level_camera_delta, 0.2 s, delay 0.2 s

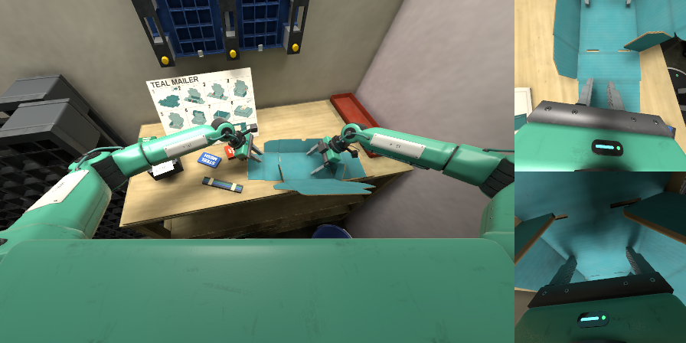R 243 627 448, -50 86 -1, 2 0 -100, 96. L 9 599 461, 63 78 2, -11 12 -99, 27. Base. Head 0 57. Camera 657, 0 84 54, 100 0 0

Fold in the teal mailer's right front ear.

R500511500501500499499 L514510572499500517533 B500500500
